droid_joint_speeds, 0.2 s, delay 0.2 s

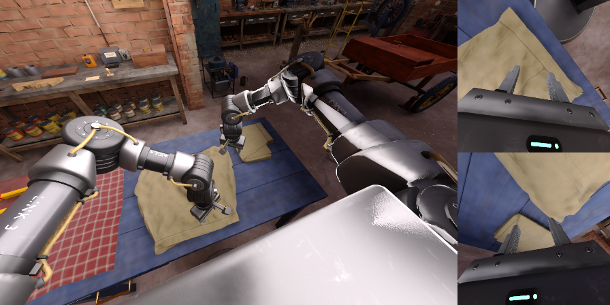R joints 94 21 -125 91 -59 -11 18, 583 -231 944, 21 -12 -97, 62 79 4, 58. L joints 85 -11 -120 105 -63 -11 56, 335 -24 903, -2 0 -100, -52 86 1, 55. Torso joints 857. Base. Camera 121 -28 1547, 58 -23 -78, -37 -93 0

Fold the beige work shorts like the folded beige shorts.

[-0.10, -0.03, 0.04, -0.23, 0.15, -0.23, -0.64, 0.48, -0.03, -0.18, 0.04, -0.25, -0.01, 0.09, -0.55, 0.50, 0.002, 0.000, 0.000, 0.00]
